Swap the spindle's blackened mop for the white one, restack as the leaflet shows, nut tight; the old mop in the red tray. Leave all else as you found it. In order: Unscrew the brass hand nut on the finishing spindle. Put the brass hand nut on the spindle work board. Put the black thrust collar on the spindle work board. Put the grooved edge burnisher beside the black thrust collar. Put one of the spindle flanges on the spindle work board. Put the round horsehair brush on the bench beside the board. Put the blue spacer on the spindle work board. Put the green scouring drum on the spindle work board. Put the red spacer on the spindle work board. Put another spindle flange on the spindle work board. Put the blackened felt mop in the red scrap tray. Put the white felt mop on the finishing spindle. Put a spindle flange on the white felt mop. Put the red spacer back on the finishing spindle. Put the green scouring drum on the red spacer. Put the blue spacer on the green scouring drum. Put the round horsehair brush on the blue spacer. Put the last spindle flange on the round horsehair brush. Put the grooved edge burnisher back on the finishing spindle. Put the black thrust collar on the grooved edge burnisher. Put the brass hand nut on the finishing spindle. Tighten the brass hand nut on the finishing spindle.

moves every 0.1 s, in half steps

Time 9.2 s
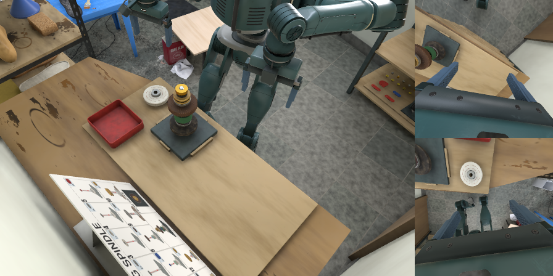C556 R459663457500600500411500545110e416622517 L541650386499600500589501455110e609608417

hold
R500494500 L500494500
R500480500e500482500 L500480500e500482500
R500464500e500464500 L500464500e500464500
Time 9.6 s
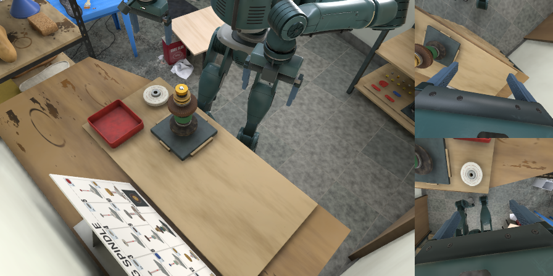C556 R459660457500600500411500546110e416620517 L541647386499600500589501455110e609607417

R500456500e500456500 L500456500e500456500
R500462500e500458500 L500462500e500458500
R500472500e500468500 L500472500e502468500
hold
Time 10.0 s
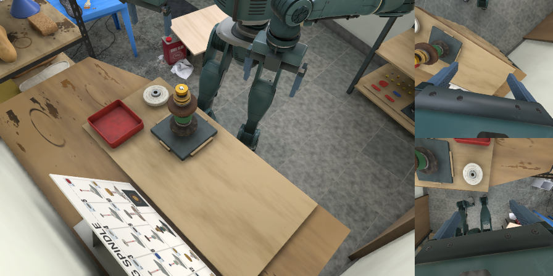C556 R459653457500600500411500545110e416612517 L541640386499600499589501455110e609598417

hold
hold
hold
hold
B499500498
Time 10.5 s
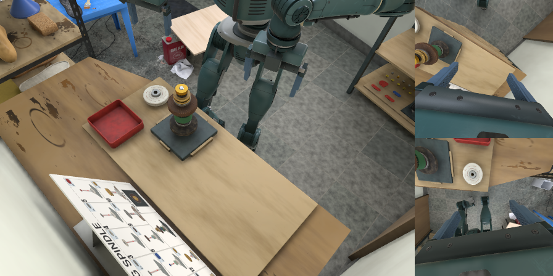C556 R459653457500600500411500546110e416612517 L541640386499600500589501455110e609598417

B495498487
B488495469
B480492451
B476491442
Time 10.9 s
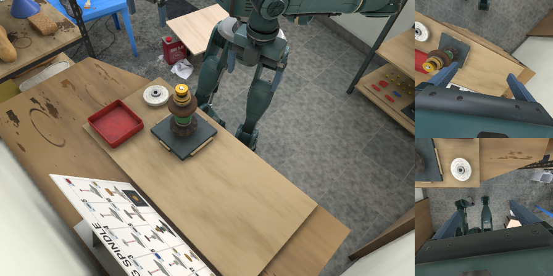C556 R454653473500600500416500555110e417612532 L528640393499600500584501446110e601598417

B475491440
B478492446
B484493459
B492496478
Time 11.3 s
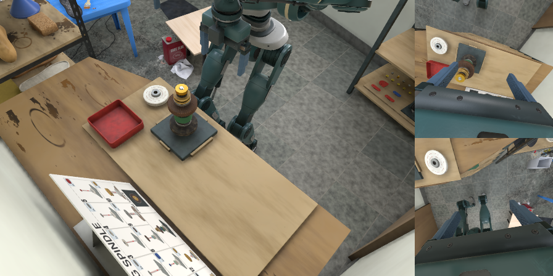C556 R450653494500600500424500565110e422612562 L513640406499600500576500435110e586598420

hold
hold
hold
hold
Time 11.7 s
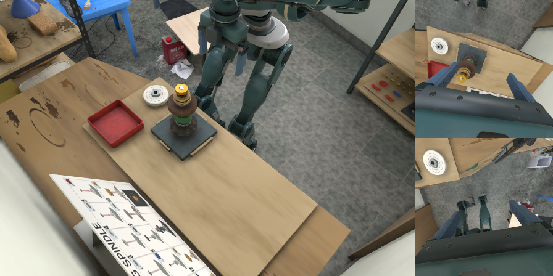C556 R449653495500600500425500566110e423612564 L511640406499600500575501434110e585598420

hold
hold
L496502502502500502500
L487502507504500504500
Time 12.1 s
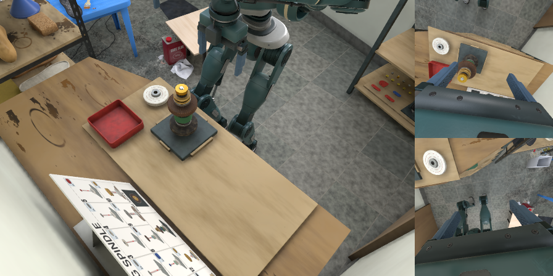C556 R449653495500600500425500566110e423612564 L511640406498600501575502434110e585598420

L478504514507500509500
L472506519511500513500e498500500
L463506522512498517500e498500500
L455502529516498520500e494502499
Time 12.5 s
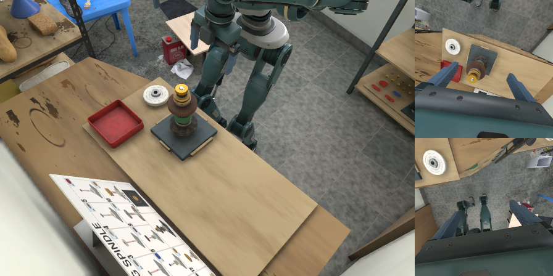C556 R449653495500600500425500566110e423612564 L504641411488599508575515436110e584599419

L448502535520496522500e492506497
L442500538523494527500e492508495
L435494541525492529500e492508495
L429488545529490531500e490508495
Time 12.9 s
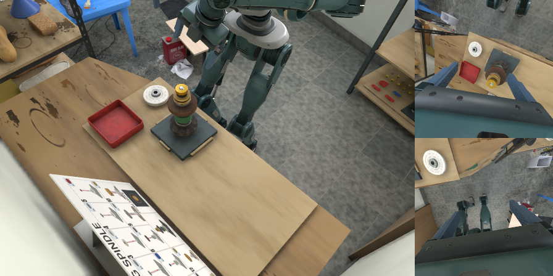C556 R449653495500600500425500566110e423612564 L491641419468592524572540444110e582600418

L423480544533488534500e490510495
L419472541536484536500e491512493
L417464537540480537500e491514493
L416456531542476537500e490512495
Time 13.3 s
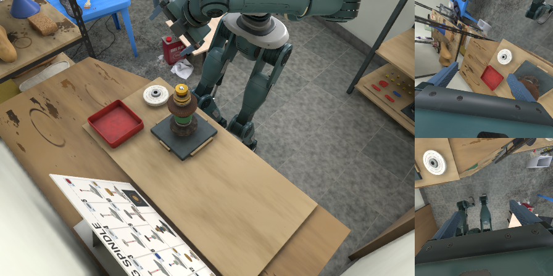C556 R449653495500600500425500566110e423612564 L473634427443571541564570468110e579602417

L415448521546470537500e489514495
L417442509550464536500e489516493
L420440493553460534500e489516493
L424440474553456532500e489516493
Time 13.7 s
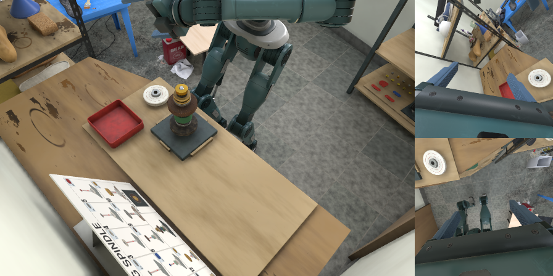C556 R449653495500600500425500566110e423612564 L456622428417538542546588512110e576605416

L432444458553452530500e487516493
L440446445553450528500e489514495
L450450438548450525500e486508498
L460452439538448520500e488498503
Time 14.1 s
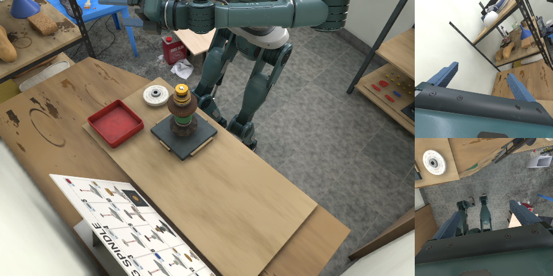C556 R449653495500600500425500566110e423612564 L444611416402509517517582555110e573607415

L472454447529448515500
L483456456519448512500e491478513
L496466461511448505500e490474515
L506484466509450495500e492470517
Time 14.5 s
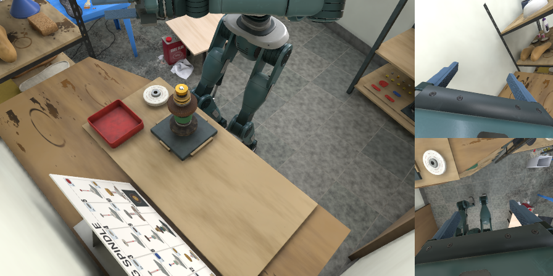C556 R449653495500600500425500566110e423612564 L442603407402503481489574567110e571603418

L517498470509450489500e492468519
L529514473510450481500e492468521
L539528470515448473500e490470521
L544538467527450471500e484476518
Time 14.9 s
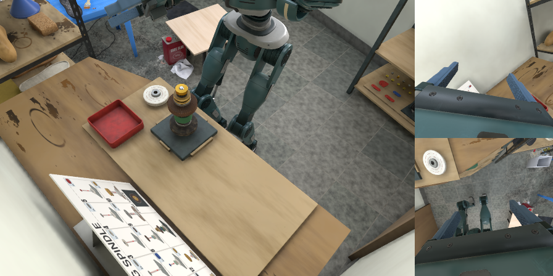C556 R449653495500600500425500566110e423612564 L448607401417520448475570567110e569597422

L540546468541454474500e478486514
L527548471554460484500
L516546482563466491500
L509544493567470495500
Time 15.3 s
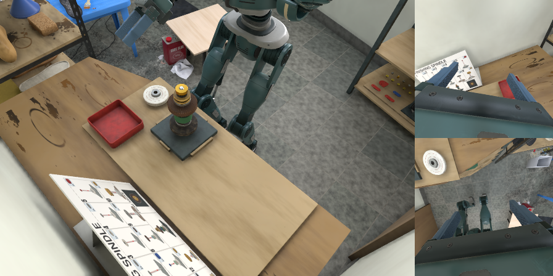C556 R449653495500600500425500566110e423612564 L454617396436552443461542582110e565596423

L503538506569474497500e470510503
L500534520567478497500e471508505
L501530530565482497500e474510503
L502528536565484495500e474514501
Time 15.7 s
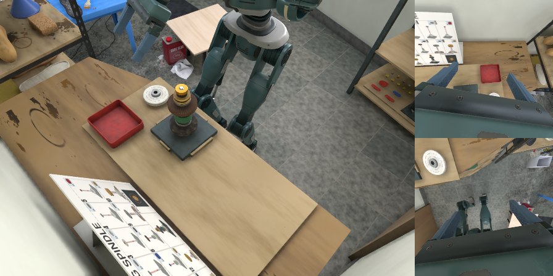C556 R449653495500600500425500566110e423612564 L454624400444574463450505586110e559598424

L514530534566484487500
L534534524557484478500
L551540510541484470500
L559538494524486468500e493520491
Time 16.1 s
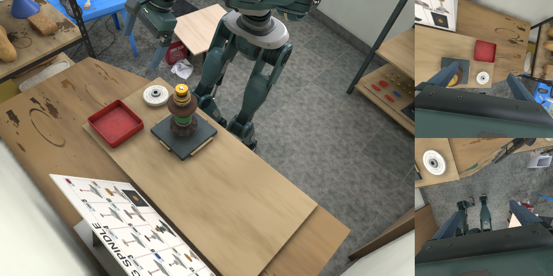C556 R449653495500600500425500566110e423612564 L460631405459590490438480576110e554602423

L562534487514488467500e495522489
L562532483509490469500e497520490
L560526484507490471500e499514494
L554520488507492473500e496512496
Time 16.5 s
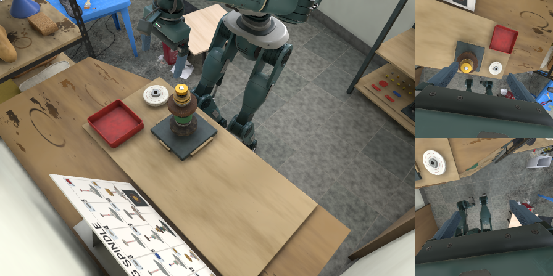C556 R449653495500600500425500566110e423612564 L475638402483598497428490568110e554606421

L545514489505492476500e496508498
L539514490504494480500e498510496
L533510494504494482500e498512498
L527506495504496486500
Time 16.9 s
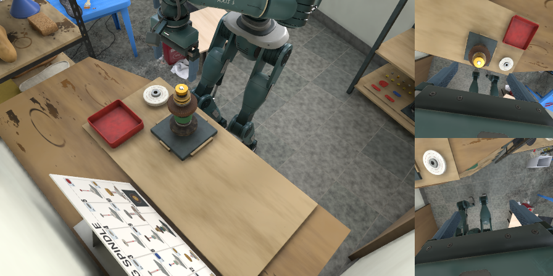C556 R449653495500600500425500566110e423612564 L483640400497600500424498565110e554608420

L518504498501498490500
L512504497501498494500
hold
hold
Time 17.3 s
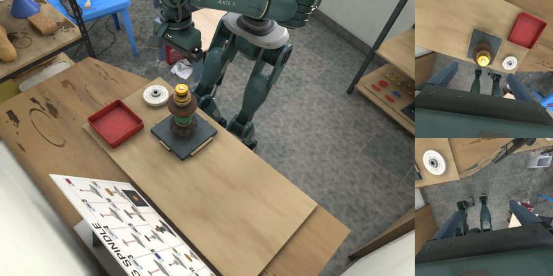C556 R449653495500600500425500566110e423612564 L485641400500600500423500564110e554609420

hold
L500518502500500500460
L502540502500500500460
L502558500500500500460
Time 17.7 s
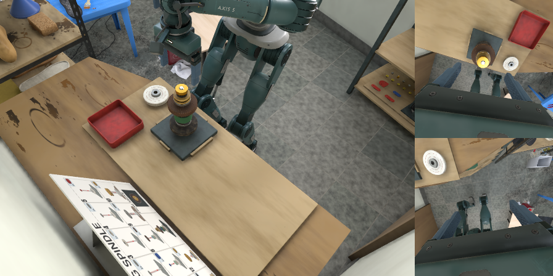C556 R449653495500600500425500566110e423612564 L485645400500600500423500564097e555611419

L504566498500500500460
L504562500500500500460
L502550500500500500467
L500540500
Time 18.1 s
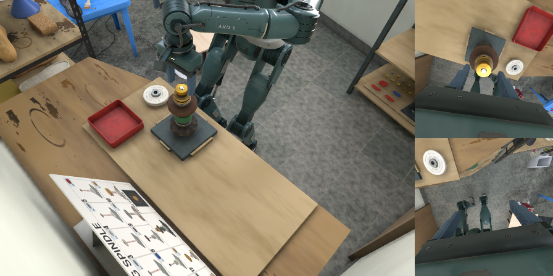C556 R449653495500600500425500566110e423612564 L486658400500600500423500564057e558617415

L500534500e507512495
L500520502e506502499
hold
L500500500
L500500500500500500479
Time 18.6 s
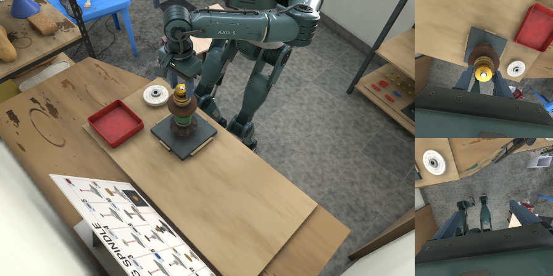C556 R449653495500600500425500566110e423612564 L486662400500600500423500564046e559618415

L500500500
hold
hold
hold
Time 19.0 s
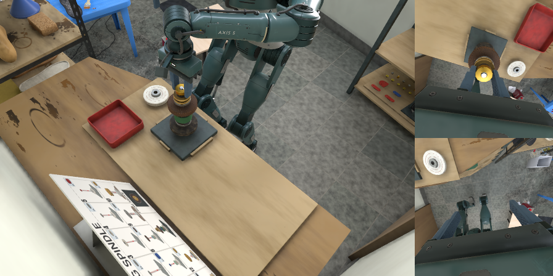C556 R449653495500600500425500566110e423612564 L486662400501600500423500564035e559618415

hold
L498500500500494502500
L498500500500456502500
L498500500500414500500
L498500500500394500500e500488504
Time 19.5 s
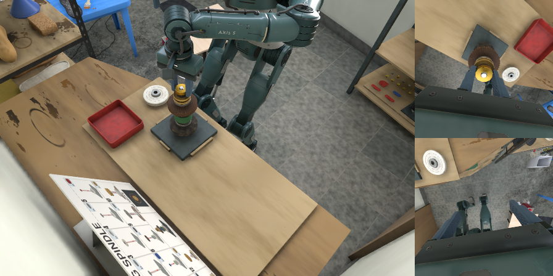C556 R449653495500600500425500566110e423612564 L486662400500600500407500537035e559618415

L498500500500390500500
L500500500500392500500
L500500500500392500500
L500500500500390500500e502486504
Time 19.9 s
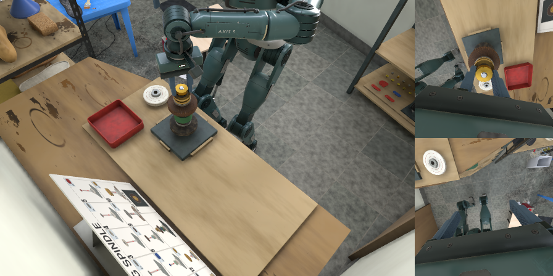C556 R449653495500600500425500566110e423612564 L486662400500600500405500469035e559617415

L500500500498390500500
L500500500498390500500
L500498500500390500500
L502498500500390502500e504488502
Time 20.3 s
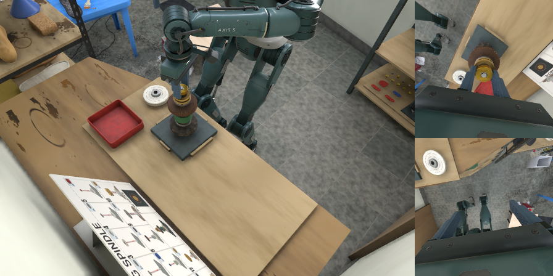C556 R449653495500600500425500566110e423612564 L485662400500600500466500406035e558615416

L502498500500392502500
L502498500500392500500
L502498502500390500500e500486504
L502498502500390500500
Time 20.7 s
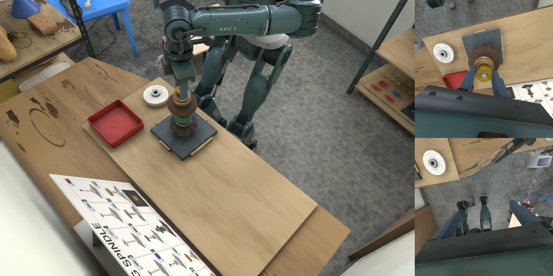C556 R449653495500600500425500566110e423612564 L485662400500600500534500406035e559612417

L502500502500392500500e499484506
L502500502500392498500
L502500502500392498500
L502500502500390500500e499484506
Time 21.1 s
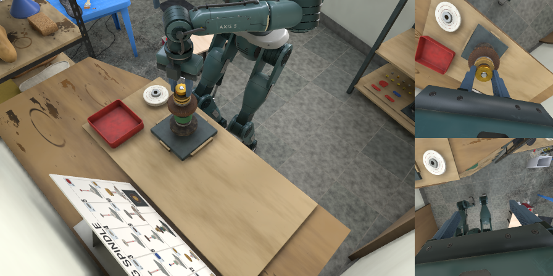C556 R449653495500600500425500566110e423612564 L486662400500600500595500469035e559610418

L502500504500392500500
L500500504500390500500
L500500504500392500500e495484510
L500500504500392500500
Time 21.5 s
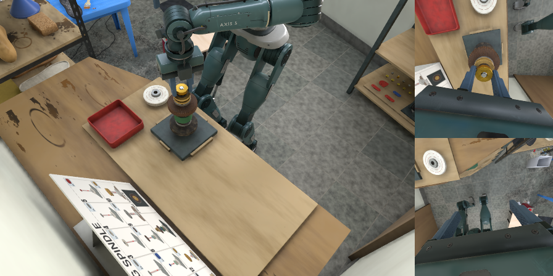C556 R449653495500600500425500566110e423612564 L486662400500600500589500546035e559606419

L500500504500390500500
L500500502500390500500e495484510
L498498502500398500500
L498500502500436500500
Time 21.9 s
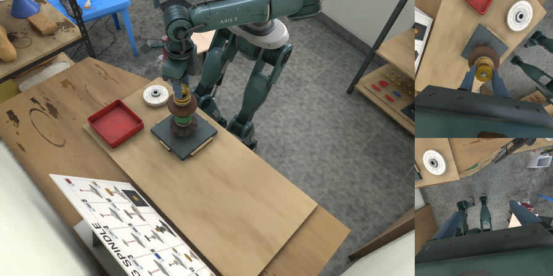C556 R449653495500600500425500566110e423612564 L486662400500600500530500595035e558603421

L498500502500476500500
hold
hold
L498500502500502500510
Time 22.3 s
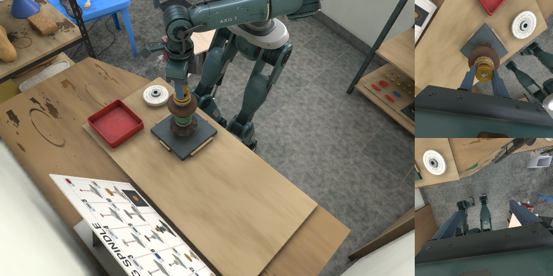C556 R449653495500600500425500566110e423612564 L486662400500600500519500598035e558603421

L498500502500502500507
hold
hold
L500500500500508500500
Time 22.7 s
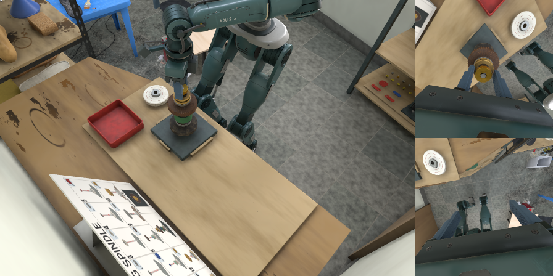C556 R449653495500600500425500566110e423612564 L485662400500600500520500598042e558603421

L500500500500546500500
L500500500500588500500e503510492
L502500498500610500500
L500498500500614500500e503512492
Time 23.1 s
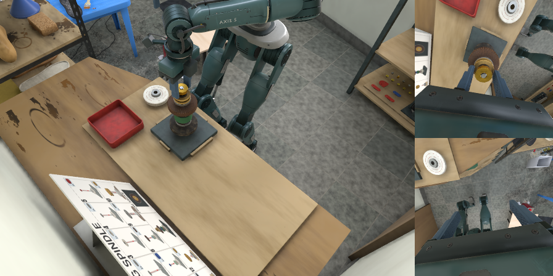C556 R449653495500600500425500566110e423612564 L486662400500600500567500574042e558605420

L500500500500614500500
L500500500500614500500
L502500500500614498500e501514494
L500500500500614498500
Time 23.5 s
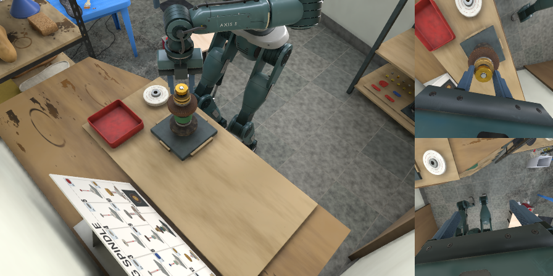C556 R449653495500600500425500566110e423612564 L486662400500600500599500510042e559608418

L498500500500614500500e498510496
L500502500502612500500
L500500500500614500500
L500500500500614500500e500510496
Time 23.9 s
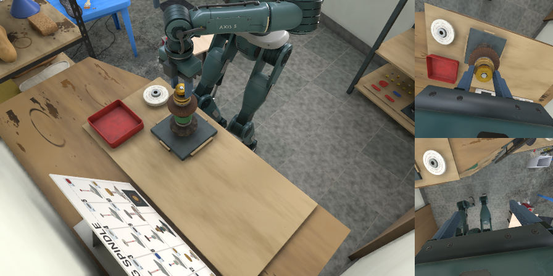C556 R449653495500600500425500566110e423612564 L486662400500600500574500433042e559611417

L500500500500614500500
L500498500500614500500
L500500498500614500500e498510496
L500500498500612500500
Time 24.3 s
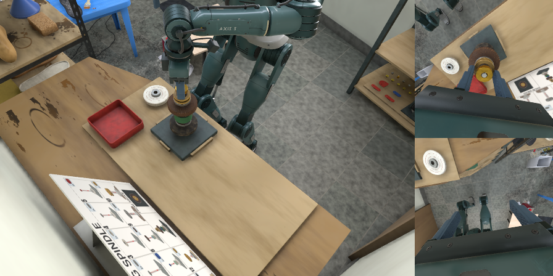C556 R449653495500600500425500566110e423612564 L486662400500600500489500401042e559614416

L500500500500614500500
L500500500500614500500e498506498
L500500500500614500500
L500500500498614500500
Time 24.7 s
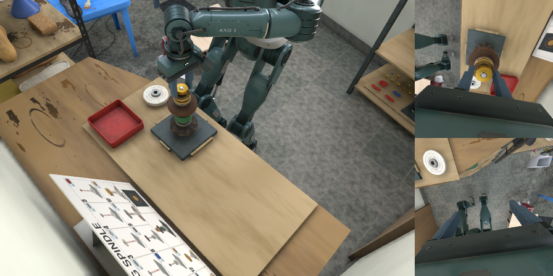C556 R449653495500600500425500566110e423612564 L486661400500600500419500441042e559615415

L500502500500614500500e498508498
L498500500500614500500
L498498500500614500500
L500500502500614500500e500508498
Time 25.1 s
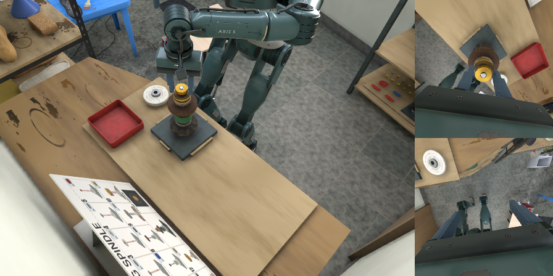C556 R449653495500600500425500566110e423612564 L485661400500600500402500521042e559618415

L500500500500614500500
L500500500500606500500
L500500500500566500500
L500500500500524500500
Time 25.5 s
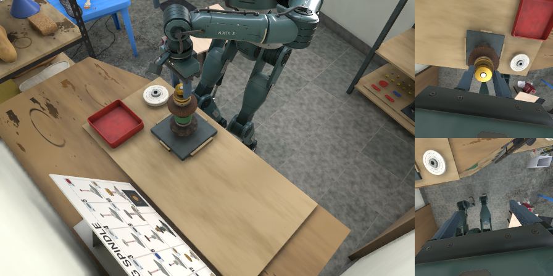C556 R449653495500600500425500566110e423612564 L485661400500600500439500579042e558619414

hold
L500500500500500500487
hold
hold
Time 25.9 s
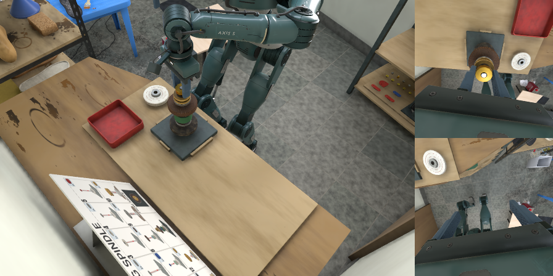C556 R449653495500600500425500566110e423612564 L486661400500600500440500580035e558619414

hold
L500500500500492500500e502492502
L500500500500454500500e502490502
L500500500500412500500
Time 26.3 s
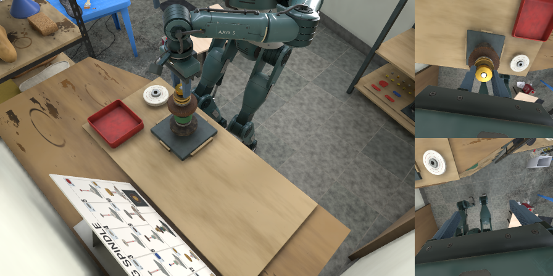C556 R449653495500600500425500566110e423612564 L486661400500600500430500571035e559618415

L500500500500390500500
L500500500500386500500e502492502
L500500500500386500500
L500500500500386500500e502488504
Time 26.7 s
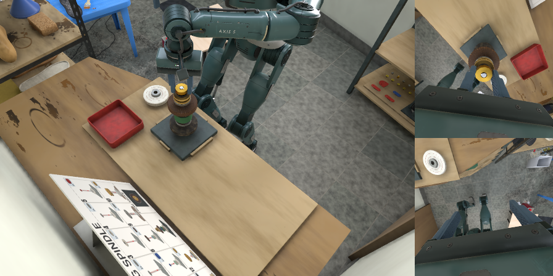C556 R449653495500600500425500566110e423612564 L486661400500600500400500498035e559617415

L500500500500386500500
L500500500498384500500
L500500500498386500500e500486504
L500500500500386500500
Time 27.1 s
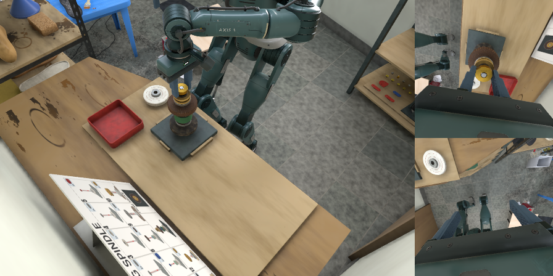C556 R449653495500600500425500566110e423612564 L486661400500600500427500431035e559615416

L500500500500386500500
L500500500500386500500e500490504
L500500500500384500500
L500500500500384500500
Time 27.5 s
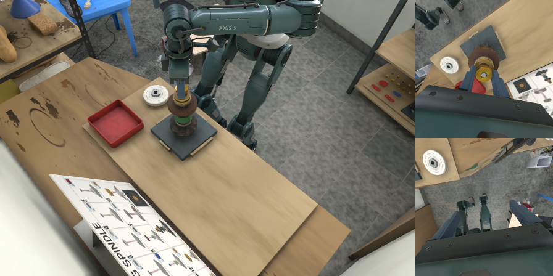C556 R449653495500600500425500566110e423612564 L486661400500600500513500401035e559613416

L500500500500386500500e500486504
L500500500500388500500
L500500500498386500500
L500500500498384500500e499486508
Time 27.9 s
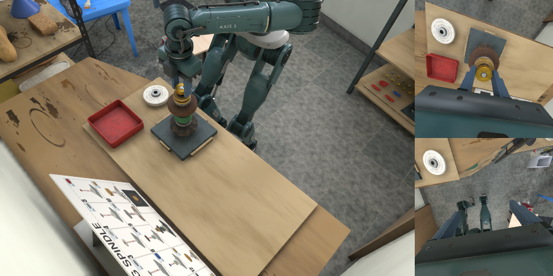C556 R449653495500600500425500566110e423611564 L486661400500600500582500443035e559611417

L500500500500384500500
L500500500500386500500e497484508
L500500500500386500500
L500500500500386500500
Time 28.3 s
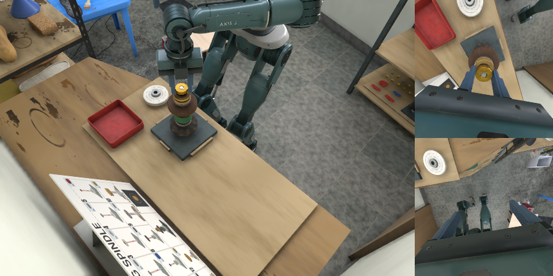C556 R449653495500600500425500566110e423612564 L486661400500600500599500513035e559607419

L500500500500386500500e497482510
L500500500500386500500
L500500500500386500500
L500500500500394500500e495484510
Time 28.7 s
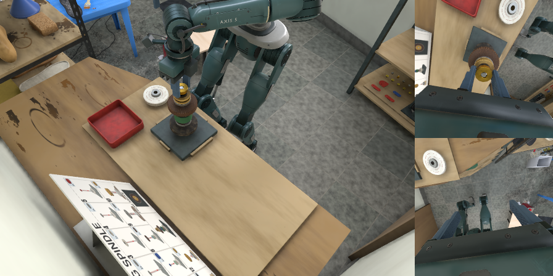C556 R449653495500600500425500566110e423612564 L486661400500600500548500588035e558604420

L500500500500432498500
L500500500500474498500
hold
hold
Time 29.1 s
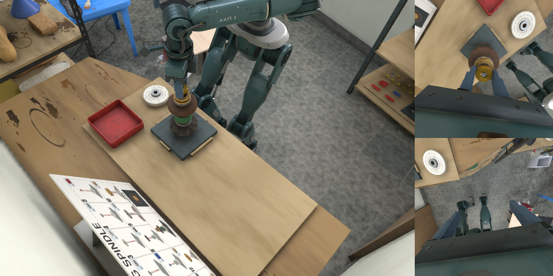C556 R449653495500600500425500566110e423612564 L486661400500600500520500598035e557603422

L500500500500500500510
L500500500500500500507
hold
hold
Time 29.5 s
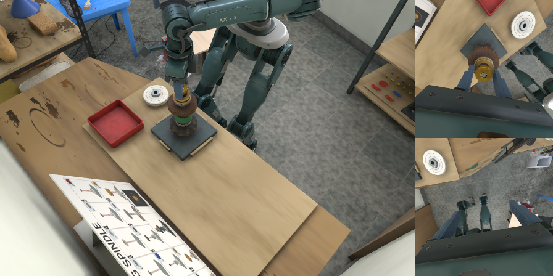C556 R449653495500600500425500566110e423612564 L486661400500600500520500598042e557603422

L500500500500508500500
L500500500500546500500
L500500500500588500500
L500502500500610500500e503514490
